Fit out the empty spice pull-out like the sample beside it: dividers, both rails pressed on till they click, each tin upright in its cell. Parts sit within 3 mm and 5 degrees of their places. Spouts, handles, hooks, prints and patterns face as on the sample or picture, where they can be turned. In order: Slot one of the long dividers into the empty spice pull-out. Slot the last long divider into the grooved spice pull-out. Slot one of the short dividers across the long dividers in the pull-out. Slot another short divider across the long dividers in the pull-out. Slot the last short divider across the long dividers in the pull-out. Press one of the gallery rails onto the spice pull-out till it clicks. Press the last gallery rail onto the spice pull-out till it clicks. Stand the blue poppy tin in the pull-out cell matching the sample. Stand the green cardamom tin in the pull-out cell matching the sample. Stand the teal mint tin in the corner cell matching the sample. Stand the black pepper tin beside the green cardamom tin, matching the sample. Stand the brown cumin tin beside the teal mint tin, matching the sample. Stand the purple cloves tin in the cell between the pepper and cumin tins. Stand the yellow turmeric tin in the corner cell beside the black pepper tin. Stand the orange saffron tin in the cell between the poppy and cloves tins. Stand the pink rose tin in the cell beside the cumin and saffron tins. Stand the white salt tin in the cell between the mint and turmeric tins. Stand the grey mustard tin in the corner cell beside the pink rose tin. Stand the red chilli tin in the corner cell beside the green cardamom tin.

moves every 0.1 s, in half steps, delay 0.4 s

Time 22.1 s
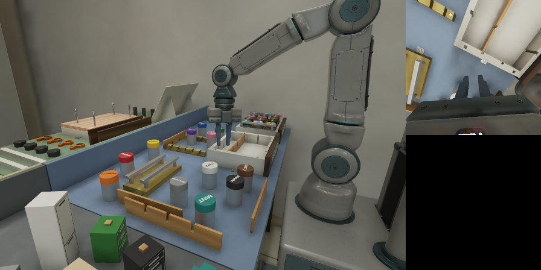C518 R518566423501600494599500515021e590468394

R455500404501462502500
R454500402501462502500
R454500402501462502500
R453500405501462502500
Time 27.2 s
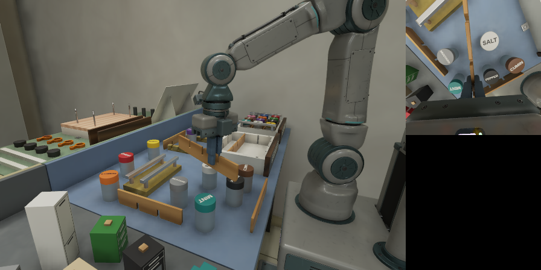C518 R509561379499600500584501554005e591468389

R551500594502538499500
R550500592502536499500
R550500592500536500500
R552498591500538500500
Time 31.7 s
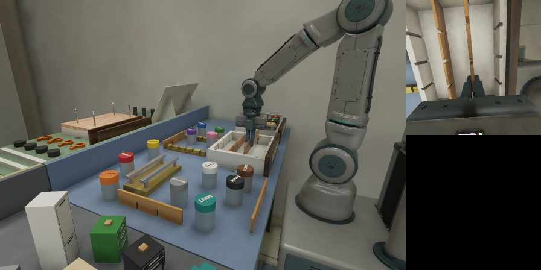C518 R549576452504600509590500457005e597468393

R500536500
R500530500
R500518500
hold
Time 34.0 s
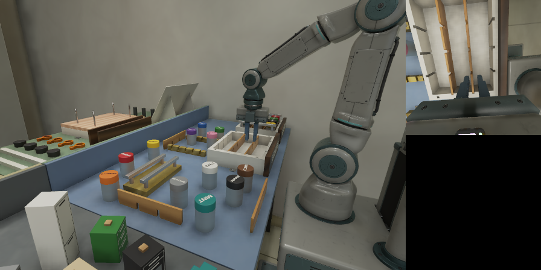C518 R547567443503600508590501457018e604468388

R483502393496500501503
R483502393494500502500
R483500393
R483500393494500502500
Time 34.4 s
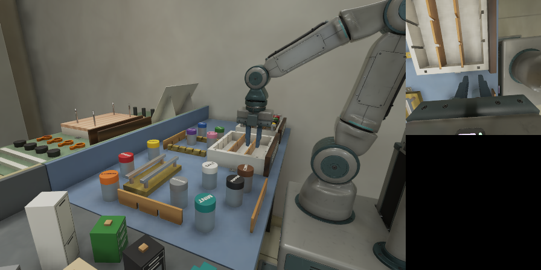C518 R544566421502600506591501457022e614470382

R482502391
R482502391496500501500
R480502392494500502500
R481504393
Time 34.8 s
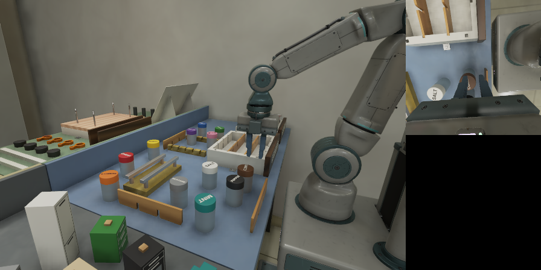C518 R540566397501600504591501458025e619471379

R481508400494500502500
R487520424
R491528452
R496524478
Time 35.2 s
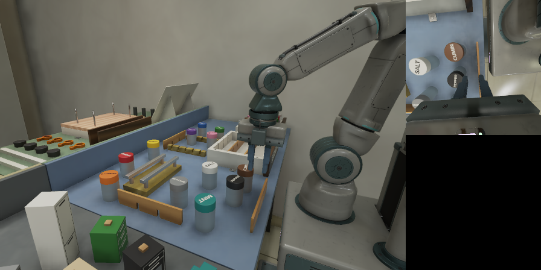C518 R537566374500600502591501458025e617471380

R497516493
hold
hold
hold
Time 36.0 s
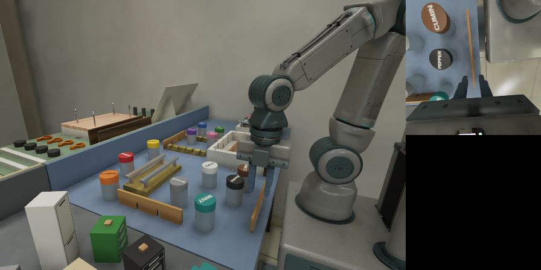C518 R534572360500600500591500457025e608469382

R499560498498500501500
R500552500
R500536500
R500522500
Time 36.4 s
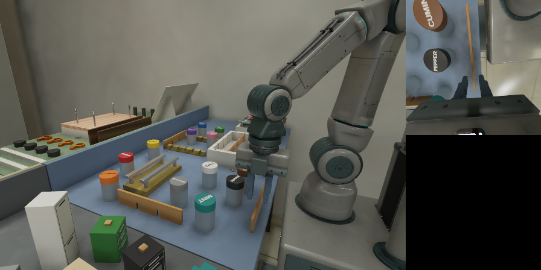C518 R534578359500600500590500457025e603468383

R500510500
hold
hold
R500500500500500500475
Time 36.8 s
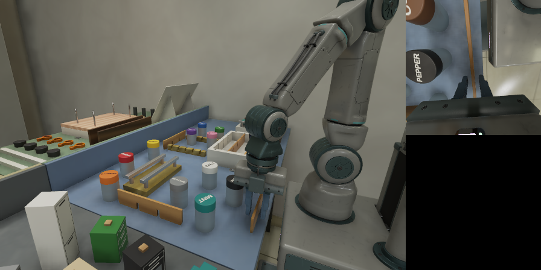C518 R534588359500600500590500457025e592468386

hold
hold
hold
hold
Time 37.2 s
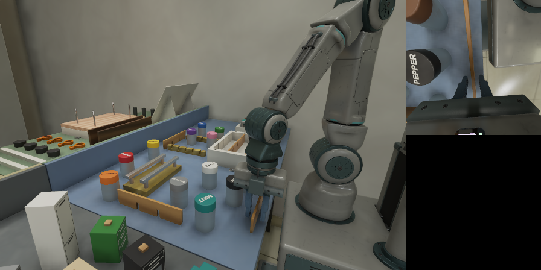C518 R534589359499600499590500457025e591468386

hold
R500486500
R501466502
R503440501
R502420506500498500500
R507422523501486497500
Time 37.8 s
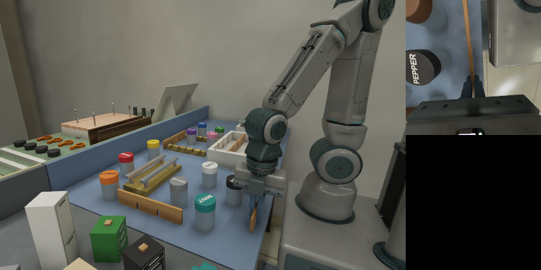C518 R534589359499600499590500457005e591468386

R511436543501472497500
R514454561499466498500
R519468574500464500500
R521482580502464499500
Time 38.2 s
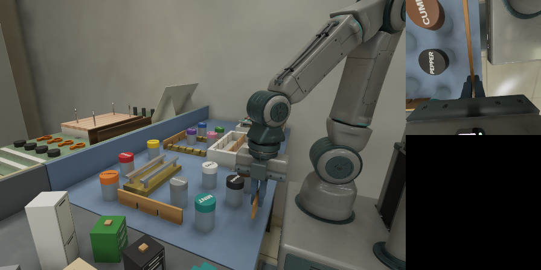C518 R534577360499600499591501458005e604468383

R520490582502462499500
R520496582502462499500
R520498582502464499500
R520500582502464499500
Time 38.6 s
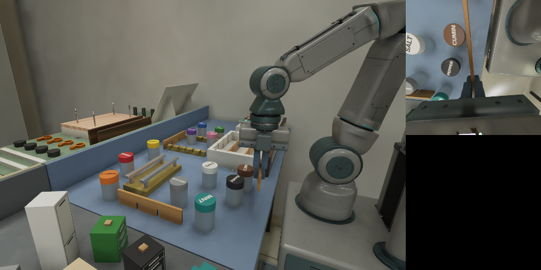C518 R537567372499600499598500480005e617471381

R521500584501462497500
R521500584502462499500
R520500582502464499500
R520500582502464499500
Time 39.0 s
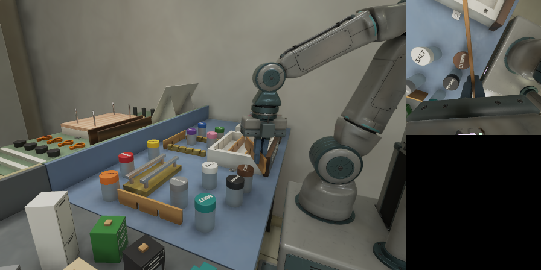C518 R541565389499600499600501507005e623472382

R519500585502462499500
R519500585502462499500
R518500583502464499500
R518502583502464499500
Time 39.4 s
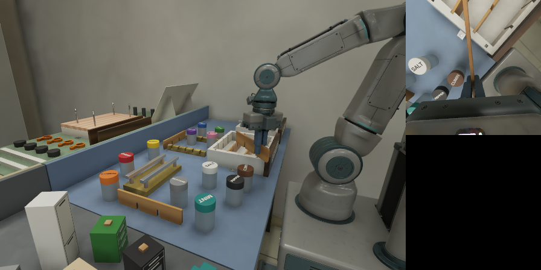C518 R546565407500600499594501534005e624472383

R520500582502462499500
R520500582502462499500e477494524
R519500585502462499500
R519500585500464500500
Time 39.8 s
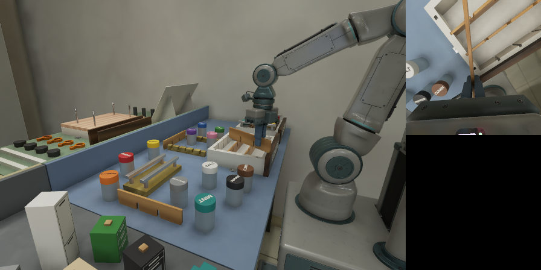C518 R550565425500600499581501558005e622471386

R518502581500464500500
R516506571500472500500
R512512558502480499500
R507524534
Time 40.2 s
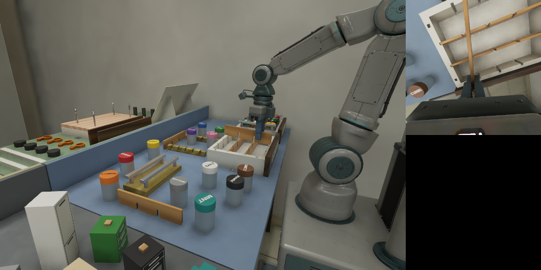C518 R555565443500600500562500579005e616470391

R503534512
R501528502
R500514500
R500504500
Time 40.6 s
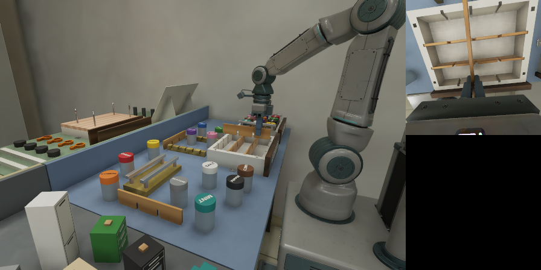C518 R559566458500600499544500590005e606468395

hold
hold
R502504499
R502508499499500503500
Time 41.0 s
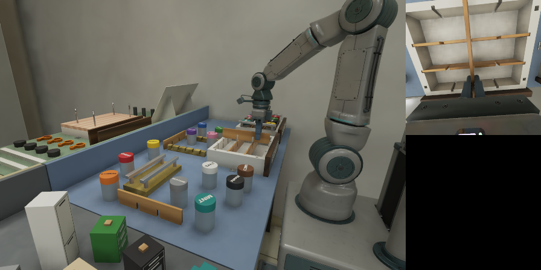C518 R559572460500600500543500590005e601468397

R500510500
R500508500
R500510500
R500510500
hold
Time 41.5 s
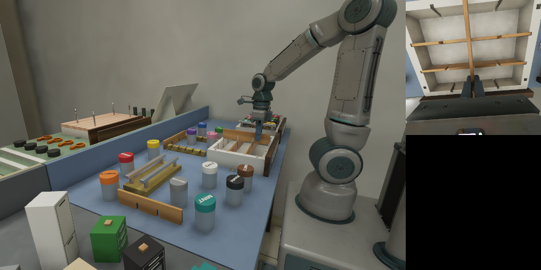C518 R559573460500600500543500590005e601468397

hold
hold
R500514500
R500528500
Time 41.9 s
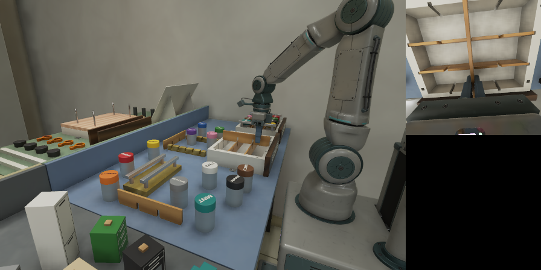C518 R559575460499600500543500590005e599468397

R500540500
R500544500
R500534500
R500520500
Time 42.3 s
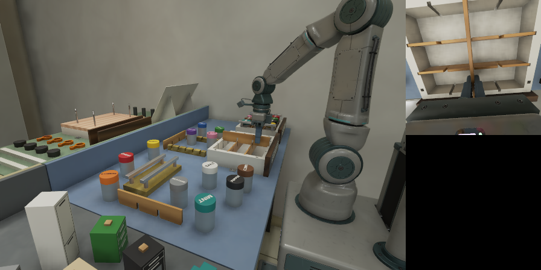C518 R559576460499600500543500590005e598468398

R500508500
hold
hold
R500502500500500500513
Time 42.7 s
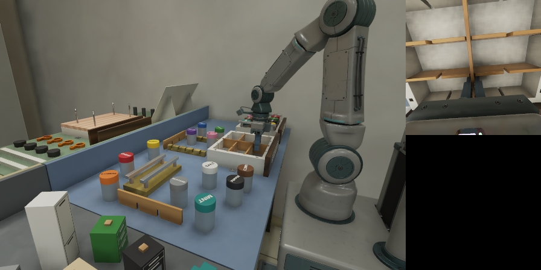C518 R559584460499600500543500590005e590468400

hold
hold
hold
hold
hold
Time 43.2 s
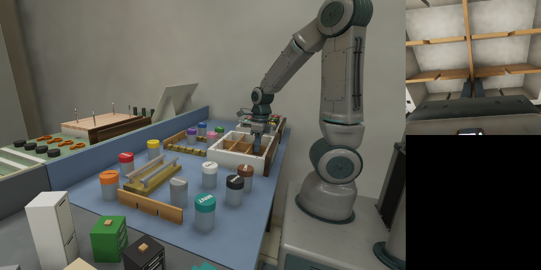C518 R559585460499600500543500590014e589469400

hold
hold
hold
hold
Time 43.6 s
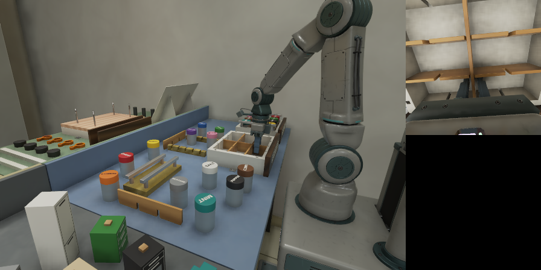C518 R559586460499600500543500590018e589469400

R500484500
R500464500
R499440498
R496426495
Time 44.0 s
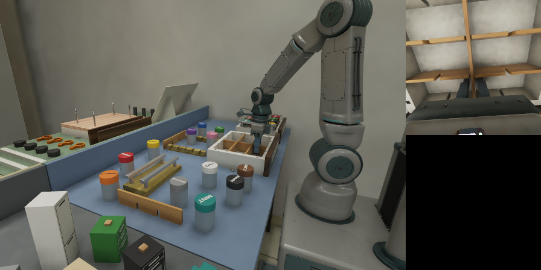C518 R559586460499600500543500590018e589469400

R483432479
R465450456
R448470435
R436484422
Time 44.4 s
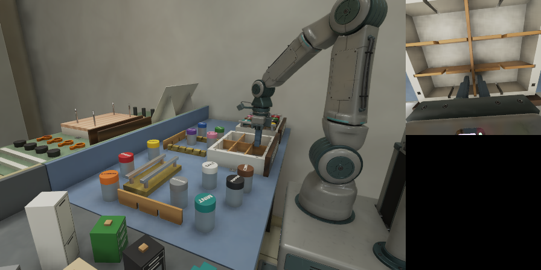C518 R559576460499600500543500590018e596468398

R432494417500500500500
R432498415
R432500415500500500500
R430502416500500500503
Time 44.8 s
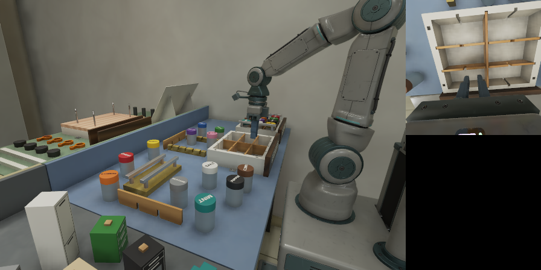C518 R550567449499600500543500590018e608468395

R430500416
R432500415
R432500417
R430500416498500501504
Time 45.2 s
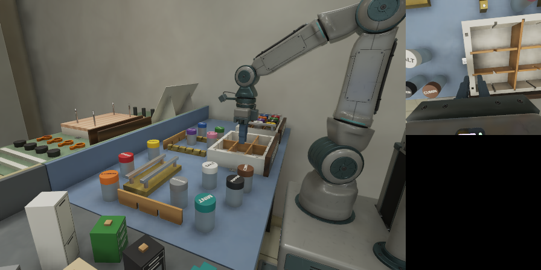C518 R535566431500600501543500590019e607468394

R430500416
R432500415
R432500417
R430500418
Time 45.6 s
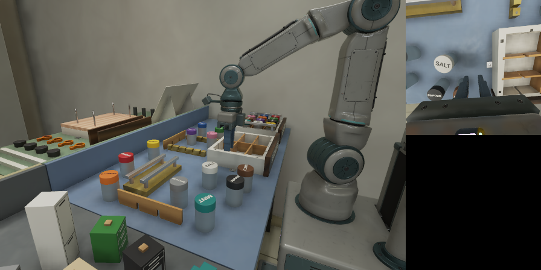C518 R521566413500600501543500590025e599468393

R430500416
R432500415
R432500417
R432500417e437520467
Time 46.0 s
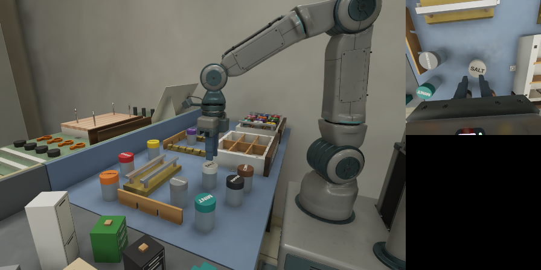C518 R506566395500600500543500590025e587468392

R432504417
R436508422
R452518444
R469528465
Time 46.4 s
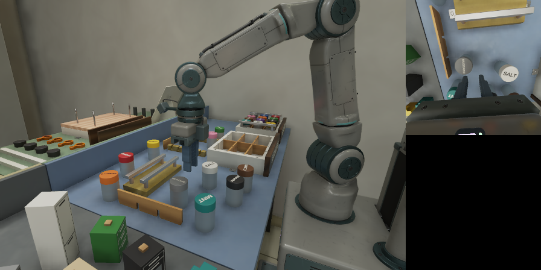C518 R491566376500600500543500590025e573471388

R485524484
R496514495
R502504499
hold
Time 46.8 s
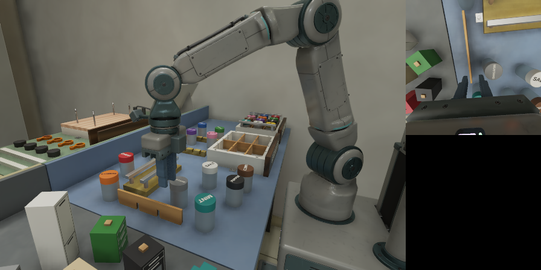C518 R479569362500600500543500590025e560476381

hold
R501500502
hold
hold
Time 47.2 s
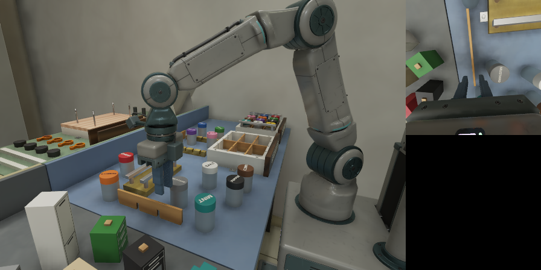C518 R478572360500600500543500590025e557478379

R500510500
R498524501
R498544501
R500558500
R500560500
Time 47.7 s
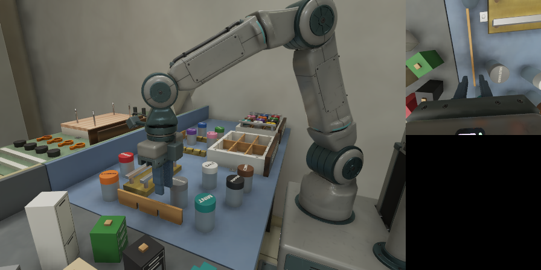C518 R478572361500600500543500590025e557478379

R500552500
R501538502498500501500
R500522500
R500510500
